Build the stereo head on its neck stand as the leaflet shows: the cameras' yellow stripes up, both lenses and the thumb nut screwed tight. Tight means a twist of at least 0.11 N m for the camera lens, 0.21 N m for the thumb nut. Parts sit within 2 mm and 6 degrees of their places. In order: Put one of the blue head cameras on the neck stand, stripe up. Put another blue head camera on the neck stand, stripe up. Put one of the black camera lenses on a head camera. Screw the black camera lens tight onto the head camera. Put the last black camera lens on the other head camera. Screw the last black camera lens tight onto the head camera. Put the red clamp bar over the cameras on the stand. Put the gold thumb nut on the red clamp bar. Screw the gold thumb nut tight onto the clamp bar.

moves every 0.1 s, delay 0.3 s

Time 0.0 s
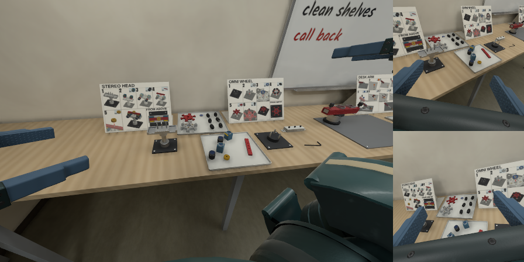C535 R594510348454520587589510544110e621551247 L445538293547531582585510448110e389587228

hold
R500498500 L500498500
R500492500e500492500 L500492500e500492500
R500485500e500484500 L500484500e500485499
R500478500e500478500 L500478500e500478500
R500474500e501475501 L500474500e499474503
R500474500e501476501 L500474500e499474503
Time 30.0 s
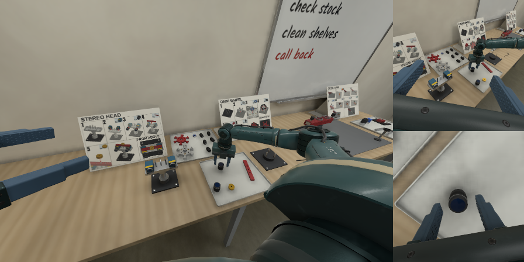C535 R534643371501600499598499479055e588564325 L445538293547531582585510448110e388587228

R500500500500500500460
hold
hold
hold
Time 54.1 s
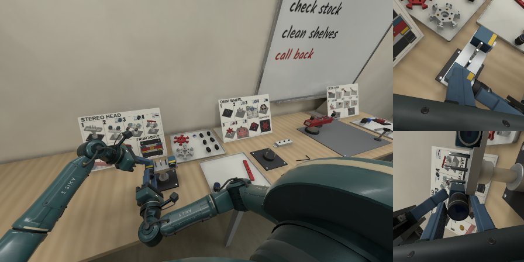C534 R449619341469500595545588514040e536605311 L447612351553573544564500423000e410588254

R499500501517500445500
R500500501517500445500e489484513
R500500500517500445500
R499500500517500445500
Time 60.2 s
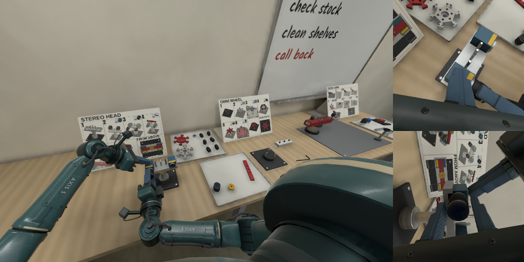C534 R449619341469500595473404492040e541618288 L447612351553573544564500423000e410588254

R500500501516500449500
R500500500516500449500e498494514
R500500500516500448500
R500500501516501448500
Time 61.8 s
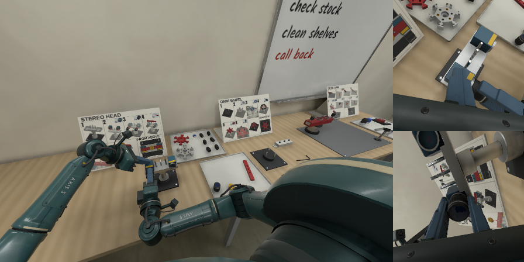C534 R449619341469500595484599494030e538608306 L447611351553573544564500423000e410588254

hold
R500500500493500522500
R500500500486500543500e503507490
R500500500484500551500
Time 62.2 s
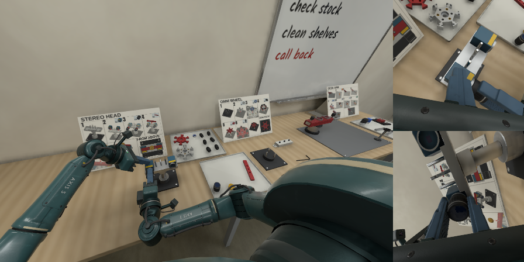C534 R449619341469500595484599494030e538608306 L447611351553573544564500423000e410588254

R500500500484500551500
R500500500484500551500e503507487
R500500500484500551500
R500500500484500551500
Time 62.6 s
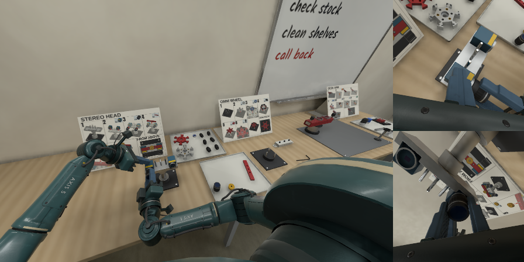C534 R449619341469500595432570478030e540612301 L447611351553573544564500423000e410588254

R500500500484500551500e502506488
R500500500484500551500
R500500500484500552500
R500500500484500552500e501505488
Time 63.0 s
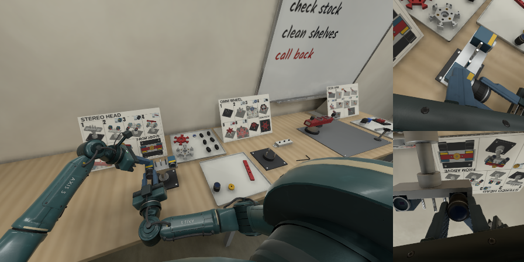C534 R449619341469500595405498470030e540615295 L447611351553573544564500423000e410588254

R500501500484500552500
R499501500483499552500
R500501500484500549514e501503490
R500501501490500531509
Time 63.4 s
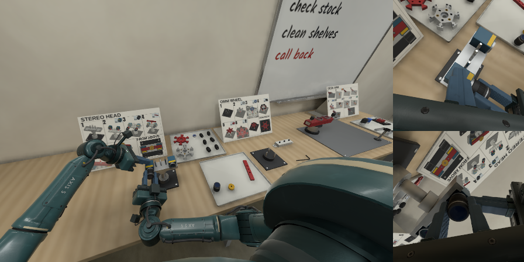C534 R449618341470500595434428479030e540617290 L447611352553572545564501423000e410588254

R500501501497500512500
hold
hold
hold
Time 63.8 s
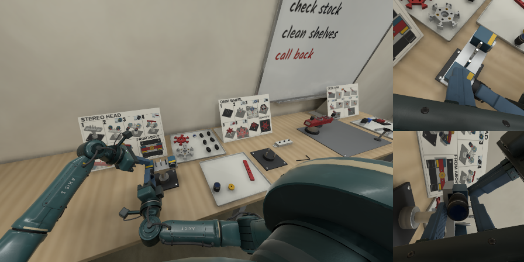C534 R449619341469500595484401495039e541618287 L447612351553573544564500423000e410588254

R502500494504500485500 L499498500
R504500487509500469500 L501491501
R505501481513500457500 L511478504e505493509
R508501480515500451516 L525470508e511490515
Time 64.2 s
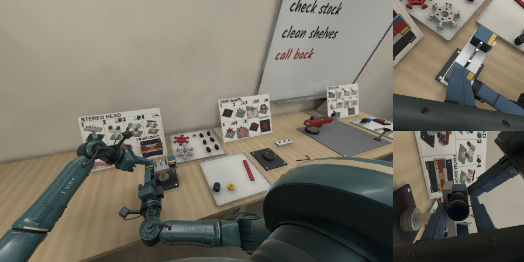C534 R449619340469500595476403493039e541618287 L447612351553573544564500423000e410588254

R514501482508497452500e516499505 L538478512e518490519
R521503487500494456500e524498508 L545492514e523493519
R526504492496491458500e529494512 L542504513e525497515
R529505497495489457500e530491517 L534509511
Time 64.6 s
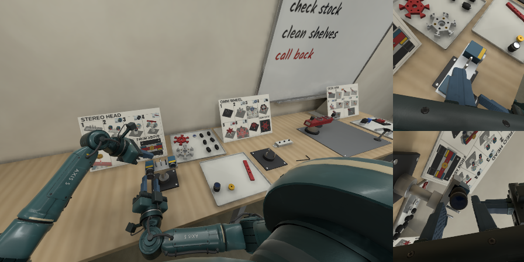C534 R453619332468505595422441477051e545618288 L456602354553573543564500423000e414584260

R531506500494486457500e529487522 L519507506
R532506503494484458500e529482526 L506503502
R534506505494482460500e529477529
R536506506493480461500e529473531
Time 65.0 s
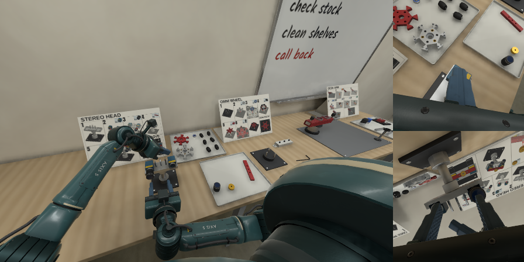C535 R465621329465533587407496464055e558614295 L470604359553573543564500423000e423583264

R538507507491478462500e530468531
R539507508490477464500e530462530
R541507509488476467500
R543508510486475469500
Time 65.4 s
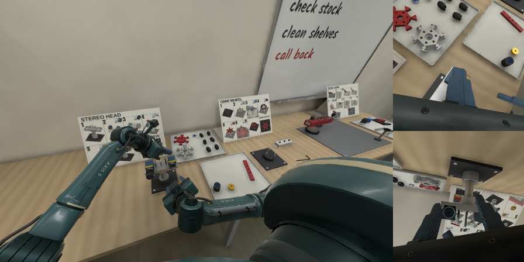C535 R481624331468562572433539437055e571602307 L470604359553573543564500423000e423583264

R545509510483474472500
R546511510480474474500
R547512510478475478500
R547513510476477482500
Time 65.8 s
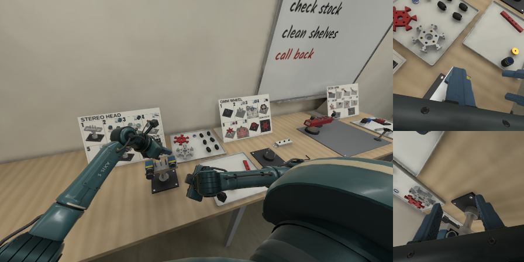C535 R500628335480586546483543412055e585583317 L470604359553573544564500423000e423583264

R542516507477481486500
R532516504479486491500
R518510502487492495500
hold
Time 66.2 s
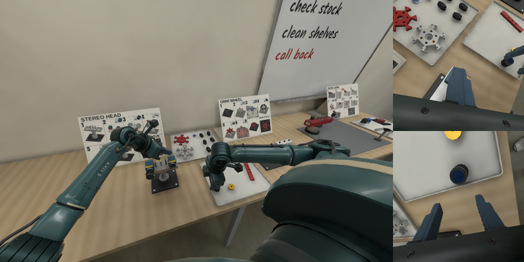C535 R520633339497599511523511403055e594569318 L470604359553573544564500423000e423583264

hold
hold
R500513500
R500525500
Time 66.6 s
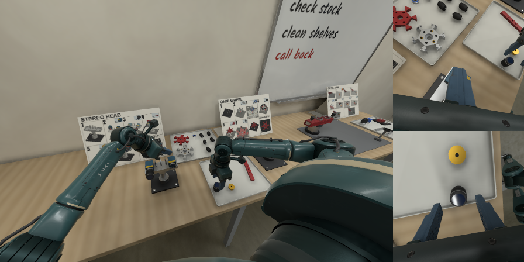C534 R524636340500600499530499405055e595568318 L470604359553573544564500423000e423583264

R500527500
R500521500500500500460
R500512500500500500460
R500504500500500500460
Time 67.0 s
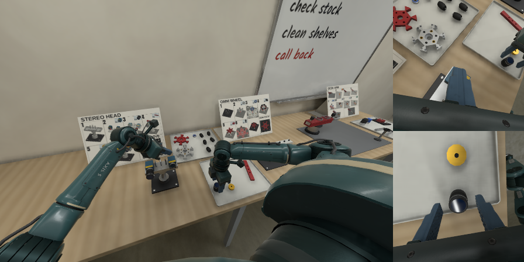C535 R524644340501600499530499405055e593572317 L470604359553573543564500423000e423583264

R500500500501500500460
R500499500500500500465
hold
hold
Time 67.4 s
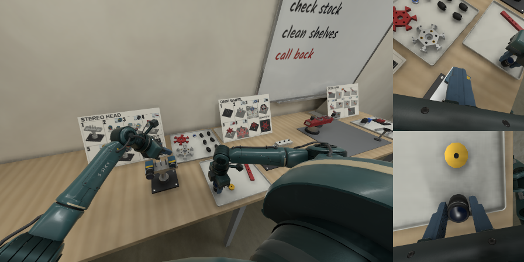C535 R524647340501600499530499405031e593573317 L470604359553573544564500423000e423583264

hold
R494479502507492502500
R488459504514483503500
R481454505520477502500
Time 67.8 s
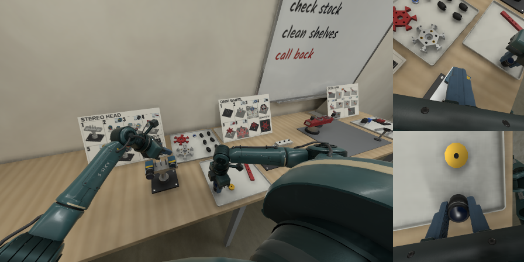C535 R524647340501600499530498405030e593573317 L470604359553573543564500423000e423583264

R476461505523474501500
R473470506526472499500
R471478505527473497500
R470484504528475496500
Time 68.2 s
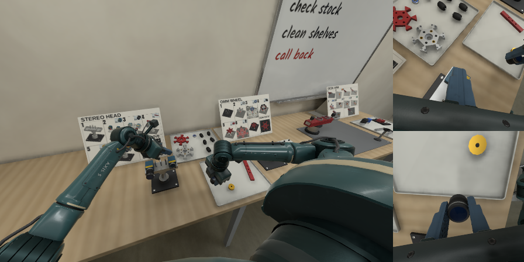C534 R518631342495598520553520418030e595569318 L470604359553573544564500423000e423583264

R470488504529477494500
R469491503530479492500
R468493503531481490500
R468495503532483489500
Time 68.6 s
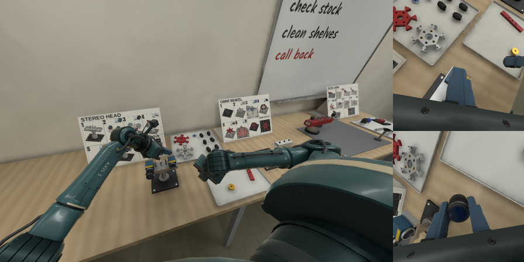C535 R506622344484583553580542458030e590572320 L470604359553573543564500423000e423583264

R469496503532486488500
R469497502533488487500
R469498500533490487500e465519502
R471499499531493489500
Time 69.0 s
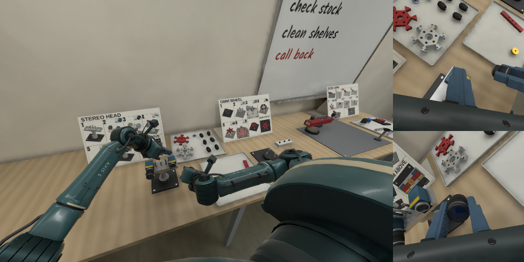C535 R492620345476555580593538502030e579583321 L470604359553573543564500423000e423583264

R475499499527496490500
R481499499522498492500
R487498499517499494500
R493499500510499496500
